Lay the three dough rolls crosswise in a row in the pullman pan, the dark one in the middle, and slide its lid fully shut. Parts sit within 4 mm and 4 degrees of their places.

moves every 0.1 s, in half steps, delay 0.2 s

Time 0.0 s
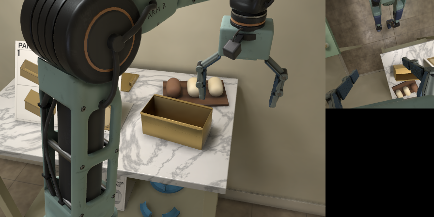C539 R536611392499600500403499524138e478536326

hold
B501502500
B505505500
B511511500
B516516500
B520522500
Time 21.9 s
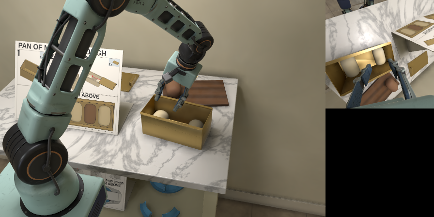C539 R498667466469592522416462538060e469550401

R498550501503500508500
R489566506503498508500
R477568512505498507500e526530527
R474558511e517524524
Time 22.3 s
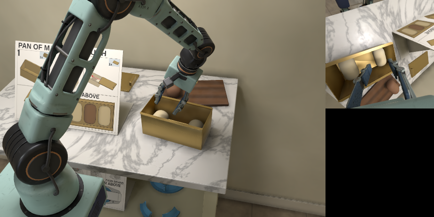C539 R497673466466591523417459538060e472553403

R481544507e512516515
R487530505e508512510
R489524506
R489520506
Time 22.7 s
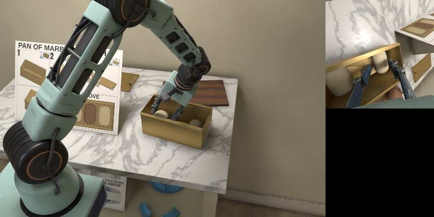C539 R493686468463590524418456536060e477559407

R491516503
R496510501
R500504500
hold
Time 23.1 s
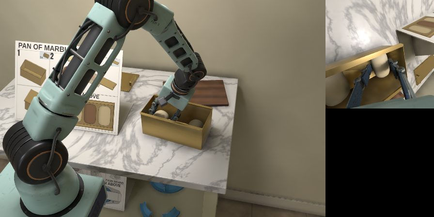C539 R491690470463590524418456536060e478561409

R500500500500500500483
hold
R500502500
hold
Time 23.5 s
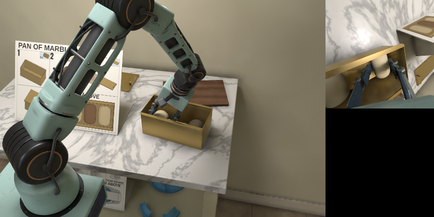C539 R491691470463590525418456536059e479561409

hold
hold
hold
hold
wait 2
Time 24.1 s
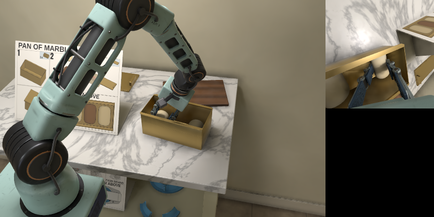C539 R491691470463590525418456536044e479561409

hold
hold
hold
hold
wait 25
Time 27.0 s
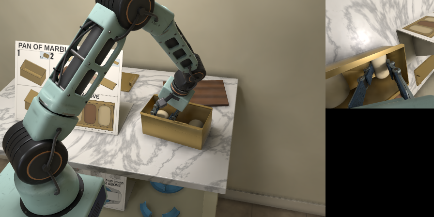C539 R490691470463590525418456536044e479561409

hold
hold
hold
hold
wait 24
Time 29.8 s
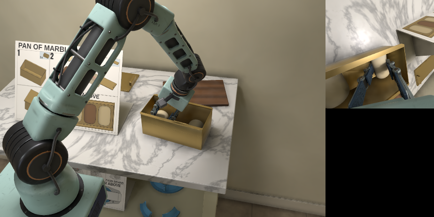C539 R490691470463590525418456536044e479561409

hold
hold
hold
hold
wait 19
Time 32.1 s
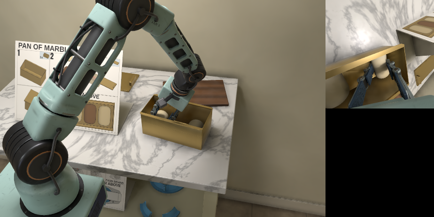C539 R490691470463590525418456536044e479561409

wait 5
R502496499
R504492499
R505494496
R503498497
R502502499
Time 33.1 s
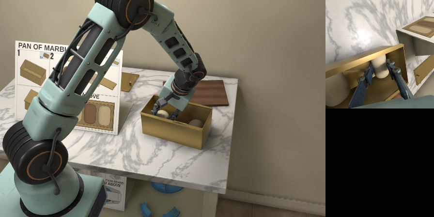C539 R491690469463590525418456536044e478561409

R500506500500500500517
hold
R500502500
R500502500
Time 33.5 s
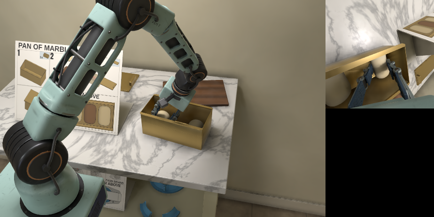C539 R491690469463590525418456536050e479561409

hold
hold
hold
R509482495
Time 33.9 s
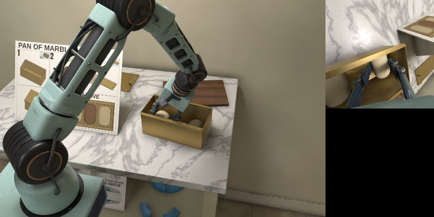C539 R491691469463590525418456536061e479561409

R518460491
R524446489499500496500
R528442488495500493500
R524450489490500482500
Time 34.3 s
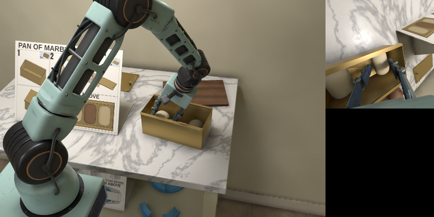C539 R494685468464590525418457537061e478559407

R522462490486500473500
R518470491485500469500
R522474490486500467500
R524478489485500465500
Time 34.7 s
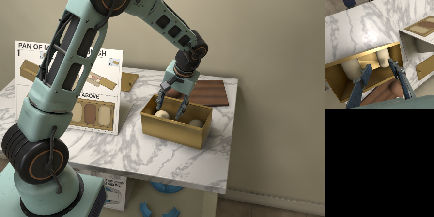C539 R499675465478596518412472539061e469552405

R523482492484500467500
R524484489484500467500
R526488489484500467500
R526490489484500467500
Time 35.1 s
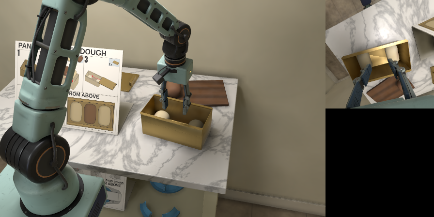C539 R504670463502600507409499541061e457547407

R526492489485500469500
R520496491489500476500
R515498495491500482500
R508500497
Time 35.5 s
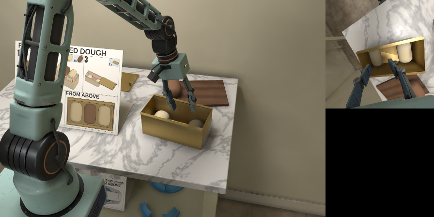C539 R510668460527596496412526540061e446546411

hold
R501500497
hold
hold
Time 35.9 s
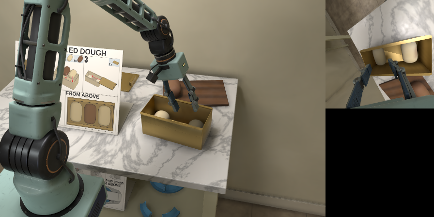C539 R512668460531595493413531539061e445547413

hold
R499476504500500500509
R497454516
R492454549503494503500
R489468582505488509500
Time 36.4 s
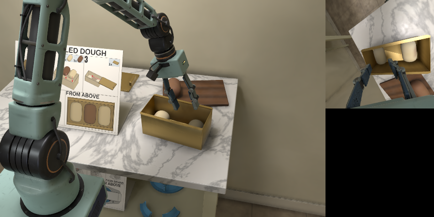C539 R511663461531595493413531539067e444545411

R488488600507484513500
R485500603507480514500
R484510605509478514500
R484516605510478516500
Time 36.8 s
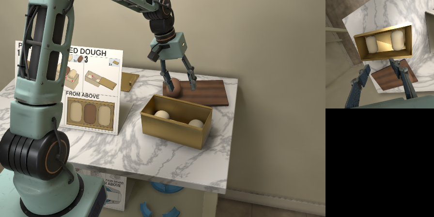C539 R509659479524597500408523531070e447548414

R486524605510476516500
R487530600510478516500
R483538595512480515500
R486544586511482513500
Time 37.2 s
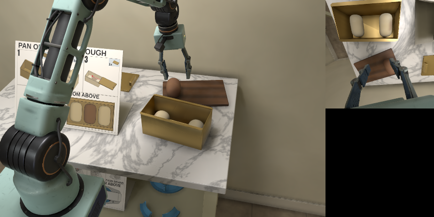C539 R505664504510599509401509514070e457561427

R490544563508486510500
R494540538506490506500
R497522516
hold
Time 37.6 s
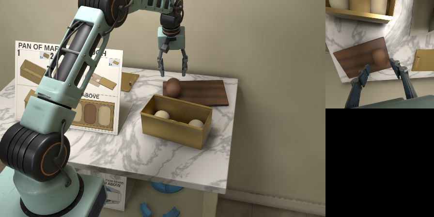C539 R502672518501599514400501504070e463572434

R500500500
hold
hold
hold
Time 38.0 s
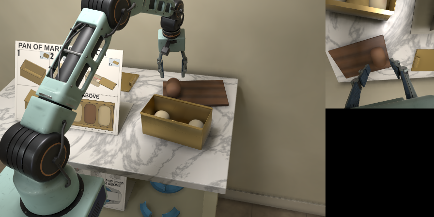C539 R502674519500599516400500503070e464574435

R501520497500498500500
R503542497
R503554497
R502552499
R500546500500498500500
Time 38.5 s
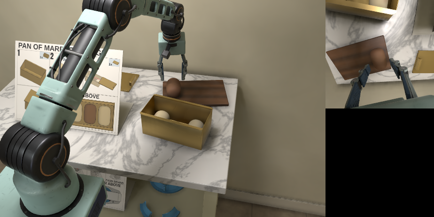C539 R502678519500599516400500502070e465575435

R500536500
R500520500
hold
hold
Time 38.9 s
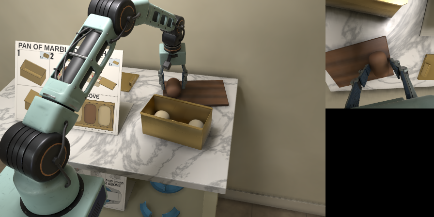C539 R503688519500599516400500501070e467580438

R500498500500500500474
R500500500
hold
hold
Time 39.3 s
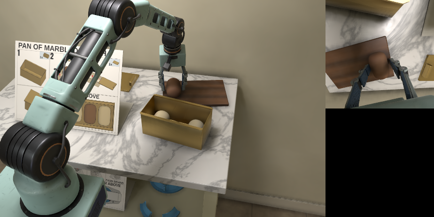C539 R502689519500599516400500501067e467580438

hold
R500502500
hold
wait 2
R500476500
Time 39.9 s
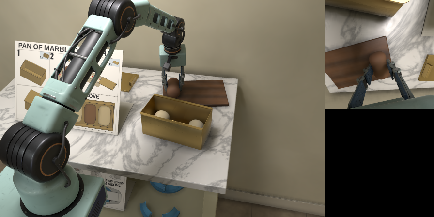C539 R502689519500599516400500501045e467580438

R500448494
R503426473
R506416451500502500500
R507422430500508500500
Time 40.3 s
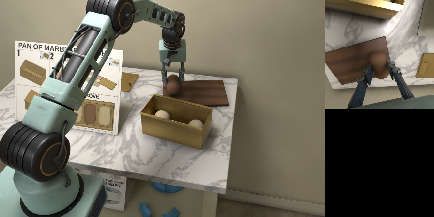C539 R502682517500599516400500501044e466577436

R506432415500514500500
R505446407498522501500
R506456402498526501500
R504470397498528501500
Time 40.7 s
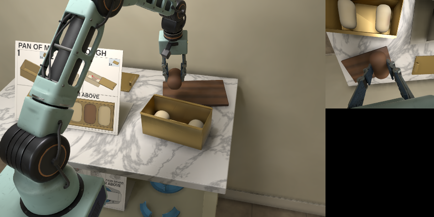C539 R504665499502599516401500512044e461557420

R503480393498530501500
R499492396498530501500
R501502400498526501500
R499510420498518501500
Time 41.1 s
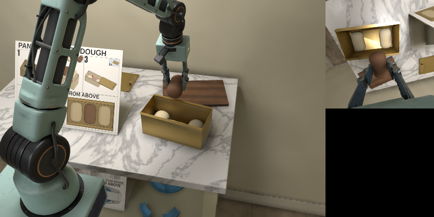C539 R505660478505599516405500530044e456548409

R500512445498510501500
R499510473
R501504491498502501500
hold
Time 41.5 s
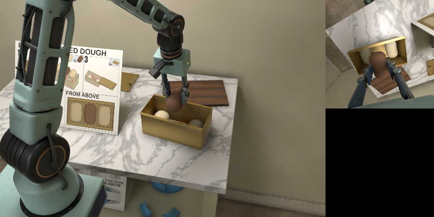C539 R504662463507599515409500542044e451542400

R501498502
hold
hold
hold
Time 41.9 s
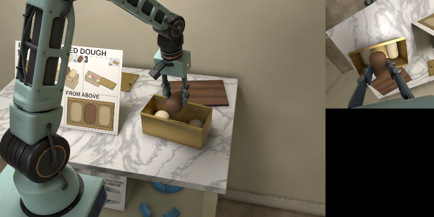C539 R505663463507599514409500542044e452542400

R498522501500498500500
R498546501
R500564500
R500572500
R498574501
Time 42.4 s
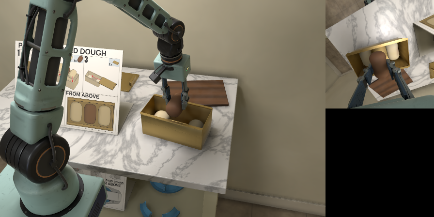C539 R504668463507599514409500541044e453544402

R498568501
R500550500
R499536498
R499526498
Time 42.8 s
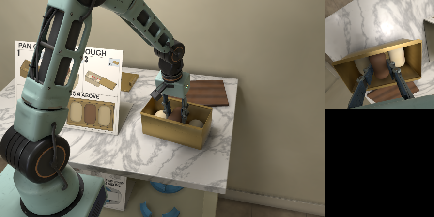C539 R504684463507599514409500542044e460550409

R500522500500500500512
R500512500
hold
hold
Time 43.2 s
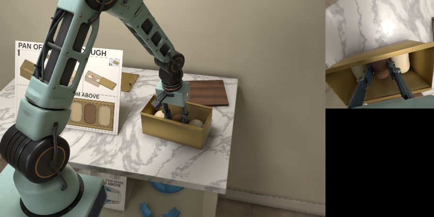C539 R504691463507599514409500542045e463553412

R500502500
hold
R500500500
hold
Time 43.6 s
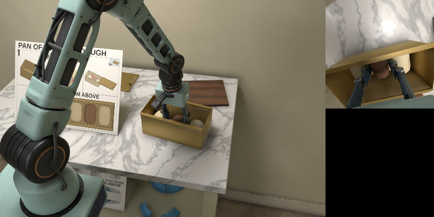C539 R504691463507599514409500542056e463553413

hold
R500476500
R500450500
R500424500
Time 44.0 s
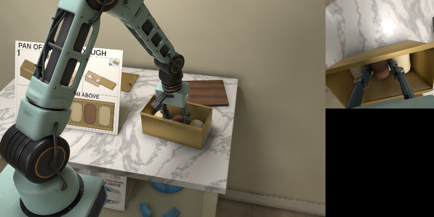C539 R504691463507599514409500542056e463553412

R499412503500500500474
R495410515
R485416531
R472438559
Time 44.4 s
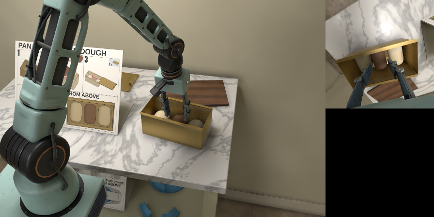C539 R504676463507599514409500542055e456546406

R460464580
R454480593
R450486594
R450488592
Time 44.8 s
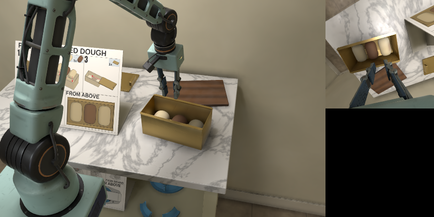C539 R499662475507599514409500541031e450544405

R449492590
R449498590
R447500591
R445502591
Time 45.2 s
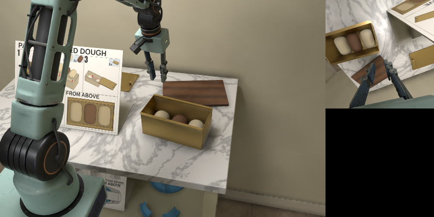C539 R487659495507599513409501541031e448549416

R445506590
R444512588503498501500
R441516586504496501500
R441524585508492497500
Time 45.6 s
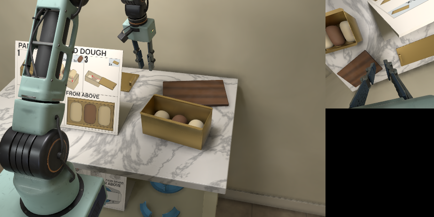C539 R476660515507599513409501541031e444558428

R445534579511490496500
R448548569511488496500
R456560556511488496500
R472560535
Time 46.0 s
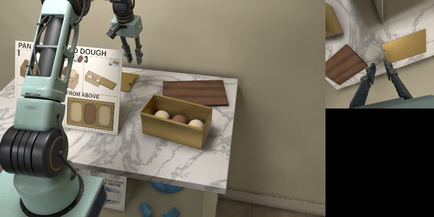C539 R463665533507598517407500537031e440569439

R488548515504496501500
R499526503
hold
hold
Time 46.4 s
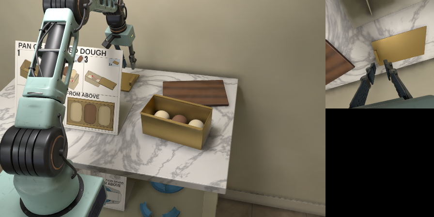C539 R456677542507597522405500531031e438577445

hold
hold
hold
R504522494
R509542488502498499500
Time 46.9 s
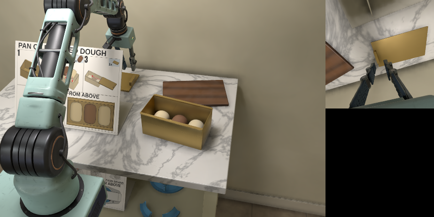C539 R456678541507597523405500531031e438576445

R509554490
R505550496
R500546500
R499536498
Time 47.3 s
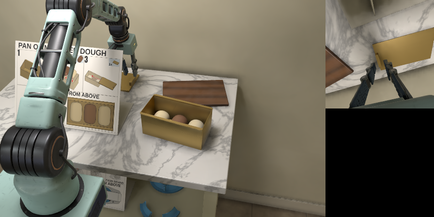C539 R458686540507597524405500530031e439578446

R499520498
hold
hold
R500500500500500500470
